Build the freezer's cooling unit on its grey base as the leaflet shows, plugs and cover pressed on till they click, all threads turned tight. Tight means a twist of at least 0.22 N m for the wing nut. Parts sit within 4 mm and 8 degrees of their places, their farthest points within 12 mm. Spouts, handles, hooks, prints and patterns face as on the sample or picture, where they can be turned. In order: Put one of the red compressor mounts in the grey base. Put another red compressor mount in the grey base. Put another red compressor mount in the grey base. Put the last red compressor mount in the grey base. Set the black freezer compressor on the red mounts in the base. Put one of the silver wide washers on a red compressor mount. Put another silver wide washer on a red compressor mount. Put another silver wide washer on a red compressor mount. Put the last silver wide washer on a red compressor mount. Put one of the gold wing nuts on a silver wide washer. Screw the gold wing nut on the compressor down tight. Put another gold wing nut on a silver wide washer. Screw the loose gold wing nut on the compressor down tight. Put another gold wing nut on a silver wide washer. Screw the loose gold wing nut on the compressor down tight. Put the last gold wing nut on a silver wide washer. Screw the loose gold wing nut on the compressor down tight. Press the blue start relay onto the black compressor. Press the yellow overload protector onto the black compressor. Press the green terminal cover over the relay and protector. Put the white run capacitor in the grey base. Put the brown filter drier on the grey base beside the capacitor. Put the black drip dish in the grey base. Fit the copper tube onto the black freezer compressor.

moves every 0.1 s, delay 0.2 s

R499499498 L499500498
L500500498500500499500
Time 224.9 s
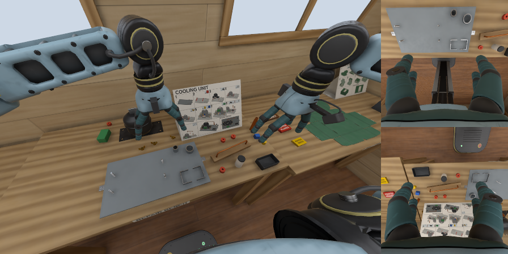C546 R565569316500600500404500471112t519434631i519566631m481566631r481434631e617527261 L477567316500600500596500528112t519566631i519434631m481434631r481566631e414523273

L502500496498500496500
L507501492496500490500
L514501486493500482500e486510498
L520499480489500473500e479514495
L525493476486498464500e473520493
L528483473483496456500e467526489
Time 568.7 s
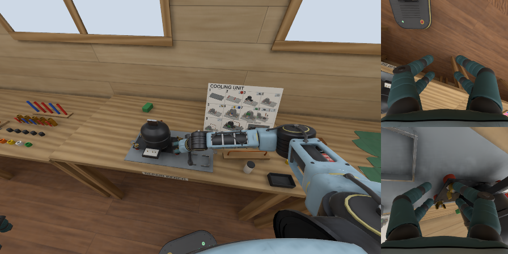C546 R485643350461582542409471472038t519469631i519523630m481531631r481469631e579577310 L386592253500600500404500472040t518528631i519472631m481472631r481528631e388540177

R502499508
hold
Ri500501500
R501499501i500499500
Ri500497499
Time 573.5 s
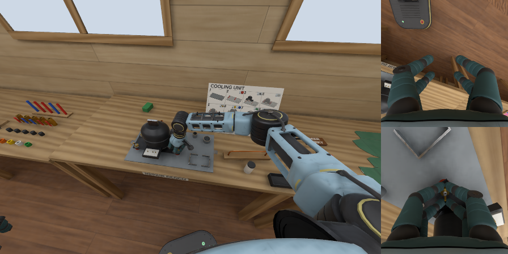C546 R481642348485598508430495429000t518494630i519507630m481508631r481495630e559569317 L387592252500600500404500472040t518528631i519472631m481472631r481528631e388540176

R501498499497520501500
R501498499497519502500
R501498499497520502500
R501498499497520502500
R501498499496520502500
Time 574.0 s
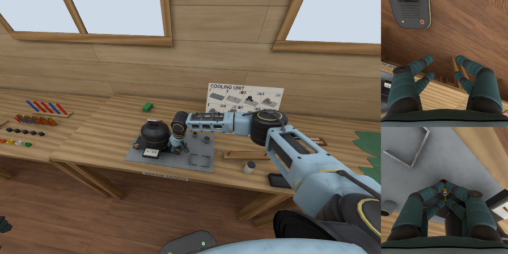C546 R481642348485599508413491452000t518494630i519507630m481509631r481495630e559569317 L386592252500600500404500472040t518528631i519472631m481472631r481528631e388540176

R501498499496520502500m500464474r500530478
R501498499496520502500e500499500
R501498499497516501500i500468476r500529480
R501498499498512501500
R501498499498509501500
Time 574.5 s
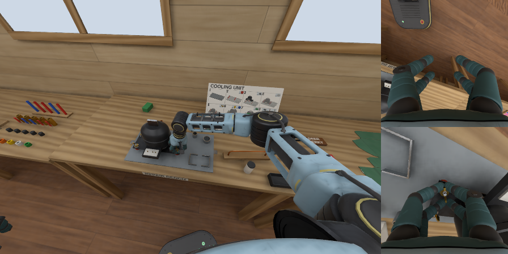C546 R481642348485598508403487478000t518493631i519506630m481509631r481496629e559570317 L386592252500600500404500472040t518528631i519472631m481472631r481528631e388540176

R501498499498508501500
R501498499498508501500r500527481
R501498499498508501500
R501498499498508501500
R501498499498508501500
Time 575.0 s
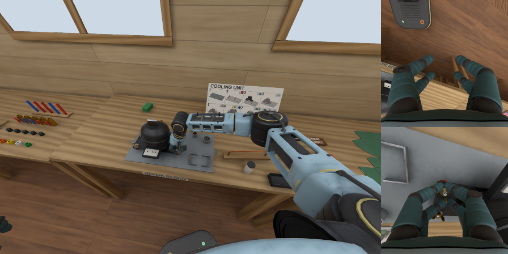C546 R481642348485598509401485491000t518492631i519506630m481510631r481497629e559570317 L386592252500600500404500472040t518528631i519472631m481472631r481528631e388540176

R501498499498508501500
R501498499497508501500t501526483m500462473r500526482
R501498499497508501500
R501499499500500500500t501527483i500470477r500525483
hold
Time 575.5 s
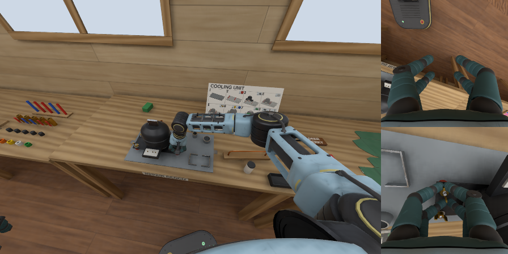C546 R481642348485598509401484501000t518491631i519505630m481511631r481498629e560570316 L386592252500600500404500472040t518528631i519472631m481472631r481528631e388540176

hold
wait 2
Rt500524487i500473482m500466478r500521487
R501498499t500510496i500488494m500484493r500509496
R501497499t500499500i500501500m500501500r500499500
R502496499
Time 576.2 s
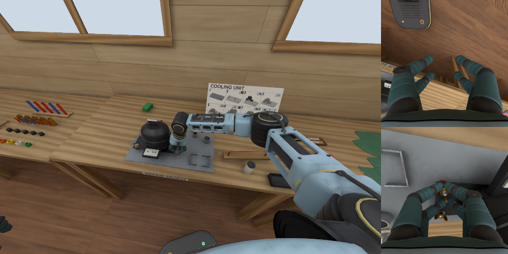C546 R481642348485598510401485500000t518491631i519505630m481511631r481497629e560570316 L386592252500600500404500472040t518528631i519472631m481472631r481528631e388540176

R504490499t500498499i500502499m500502499r500498499
R510483499t500497499i500504499m500503499r500496499
R529477500500502499500t500484500i500519500m500515499r500481501
R550475501499504499500t500482500i500525499m500517499r500478501
R567474501498505498500t500487500i500518500m500513500r500481502
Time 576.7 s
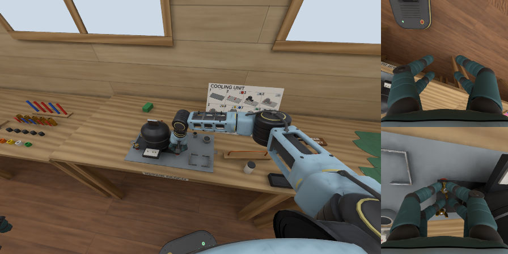C546 R484638348485598509401485501012t518484631i519513630m481517631r481490629e564568317 L387592252500600500404500472040t518528631i519472631m481472631r481528631e389540176

R575474501498505498500i500508500m500505500e559483485
R578473500498505497500m500501500e560481479
R578472500498506497500e558480474
R578472499497506497500
R578472500497506497500r500499500
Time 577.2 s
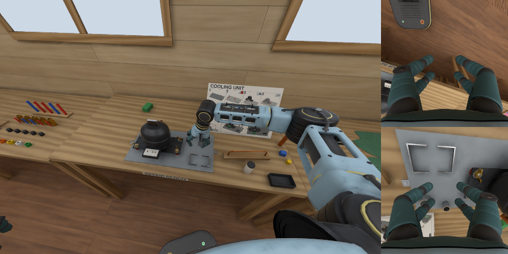C546 R511628349488599509401487508042t518471631i519530631m481529631r481472631e583563312 L386592252500600500404500472040t518528631i519472631m481472631r481528631e388540176

R578472500497505497500
R579472501498505497500
R579472500498506498500
R578472500498506498500
R578472500497506497500
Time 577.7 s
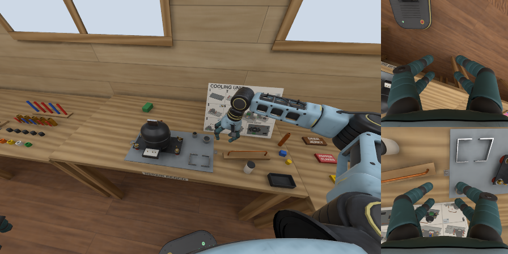C546 R543616350491599507402490516042t518471631i519529631m481529631r481471631e605556298 L386592253500600500404500472040t518528631i519472631m481472631r481528631e388540176

R578472501497506497500
R578472501497505497500
R578472500498505497500
R578472500498505497500
R578472500498506497500
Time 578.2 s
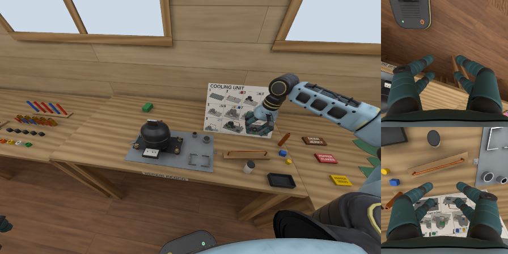C546 R576604350494600504403494525042t518471631i519529631m481529631r481471631e616552282 L386592253500600500404500472040t518528631i519472631m481472631r481528631e388540176

R579474500498506498500
R579480500498506498500
R578496499498506497500
R573515499498505497500
R559540499498504497500
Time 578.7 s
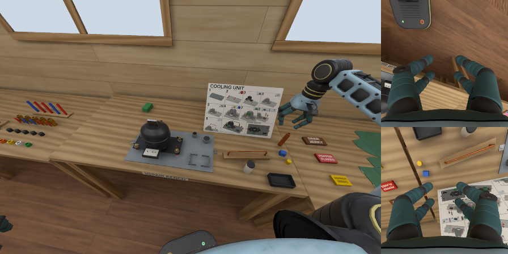C546 R609594351497600502406496533042t518471631i519529631m481529631r481471631e619551275 L386592253500600500404500472040t518528631i519472631m481472631r481528631e387540176

R542559499499503498500
R523572499
R511574498500501498500
R504568498
R501557498
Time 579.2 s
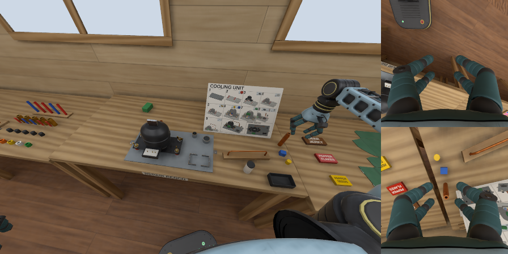C546 R629617351499600499407499538042t518471631i519529631m481529631r481471631e618553276 L386592253500600500404500472040t518528631i519472631m481472631r481528631e387540176

R500541498
R500527498
R500513498
R500505498
hold
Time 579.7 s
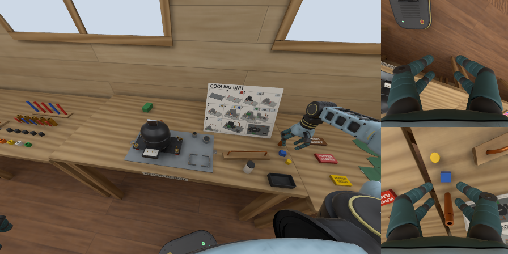C546 R630634351500600499407500538042t518471631i519529631m481529631r481471631e617556279 L386592253500600500404500472040t518528631i519472631m481472631r481528631e387540176

hold
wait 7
R498499499
hold
hold
hold
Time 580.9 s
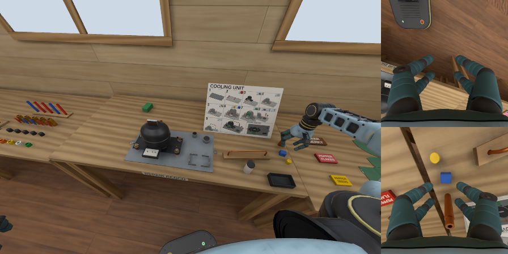C546 R630635351500600499407500538042t518471631i519529631m481529631r481471631e617556279 L386592253500600500404500472040t518528631i519472631m481472631r481528631e387540176

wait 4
R500505499
R500511500
R500520500500501500500
R499524501
R500525501
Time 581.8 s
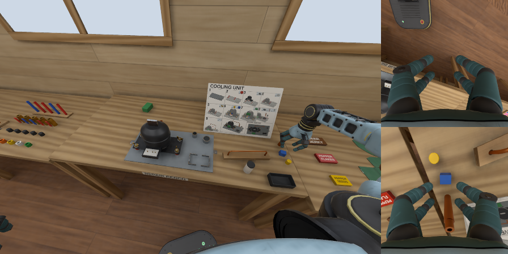C546 R630637351500600499407500538042t518471631i519529631m481529631r481471631e617556280 L386592253500600500404500472040t518528631i519472631m481472631r481528631e387540176

R500523500
R500518499
R500513499t500506500i500495500m500494500r500506500
R499507499t500512500i500489500m500488500r500512500
Ri500489500
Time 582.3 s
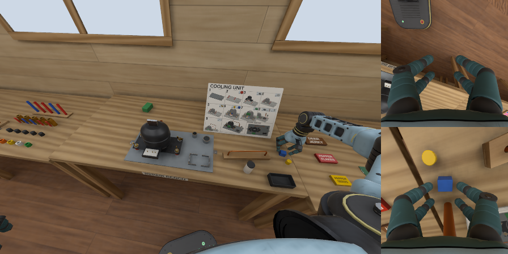C546 R629647351500600499408500539042t518471631i519529631m481529631r481471631e614560283 L386592253500600500404500472040t518528631i519472631m481472631r481528631e387540176

R499501499t500503499i500494499m500494499r500506498
R500501499t500510496i500482494m500483494r500518493
Rt500520491i500469485m500472485r500529485
Rt500525488i500464480m500468481r500532481
Rm500478486r500521486
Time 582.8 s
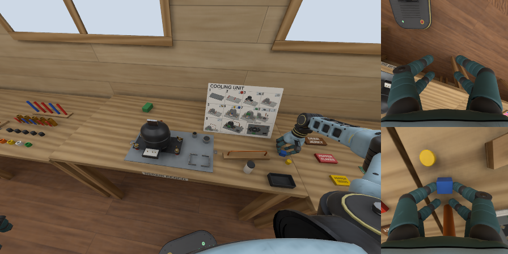C546 R629649351500600499408500539022t518481630i519520630m481507626r481494626e614561284 L386592253500600500404500472040t518528631i519472631m481472631r481528631e387540176

Rt500525488i500463479m500478486r500521486
Rr500521487
R500498499
R500491499
R498480499
R491464496501495500500
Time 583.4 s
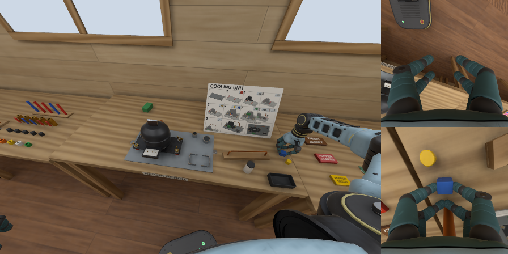C546 R629648351500600499408500539021t518482630i519520630m481505626r481495626e614560284 L386592253500600500404500472040t518528631i519472631m481472631r481528631e387540176

R480453493500488500500
R461454486500475500500
R443463481500464500500
R430474477499457501500
R425480476499454501500
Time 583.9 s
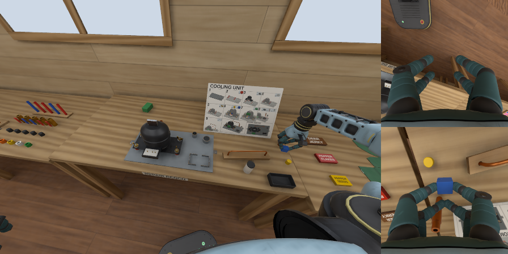C546 R621633349500600500402500522021t518482630i519520630m481506626r481495626e618555277 L386592253500600500404500472040t518528631i519472631m481472631r481528631e387540176

R424484476499453501500
R424486476499452501500
R424487475499452501500
R423487475499452501500
R424486475499452501500
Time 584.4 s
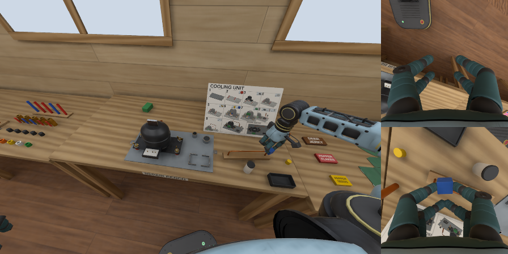C546 R587625338501600500413501450021t518482630i519520630m481506626r481495626e620551272 L386592253500600500404500472040t518528631i519472631m481472631r481528631e387540176

R424486475499452500500
R424487475499452500500
R424487476499452500500e479512541
R424487476499452501500
R424486476499452501500
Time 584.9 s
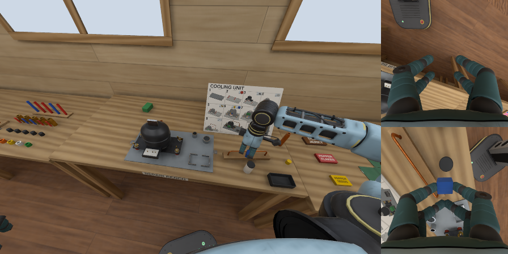C546 R558620329502600500460501409021t518482630i519520630m481506626r481495626e617555280 L386592253500600500404500472040t518528631i519472631m481472631r481528631e387540176

R425486475499453501500
R425486475500453501500
R425486475500453500500t501524489
R425486475500453500500e436505545
R425486475500453501500e429502539
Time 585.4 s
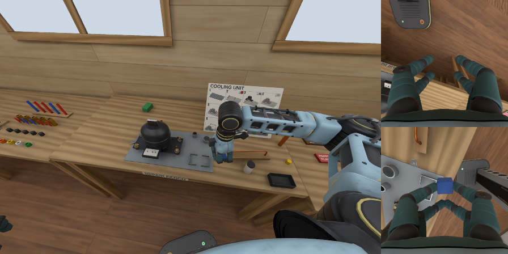C546 R523613318502600501535500406021t518482630i519520630m481506626r481495626e597561304 L386592253500600500404500472040t518528631i519472631m481472631r481528631e388540176

R425487476500453501500e426498532
R427487476500454501500e426495525
R429487476500455501500e426494517
R437488479500461501500
R448490482500467501500
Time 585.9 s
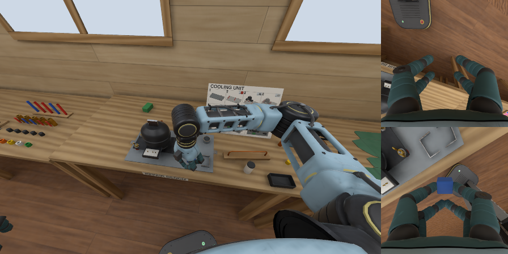C546 R494608309502600502583500444021t519482630i519520630m481506626r481495626e572561317 L386592253500600500404500472040t518528631i519472631m481472631r481528631e388540176

R463493487500476501500
R477496491500484501500
R489498496
R496499498500497501500
hold
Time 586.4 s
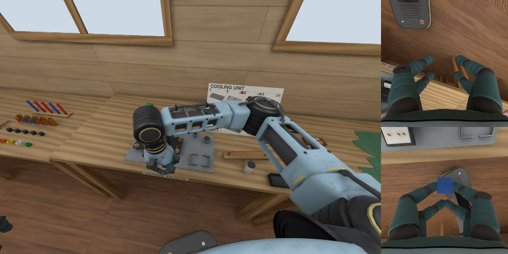C546 R475605303501600503599499483021t519482630i519520630m481506626r481495626e549559319 L387592253500600500404500472040t518528631i519472631m481472631r481528631e388540176

hold
R501499500500500501500
hold
hold
R502500499
Rt499524490i501462478
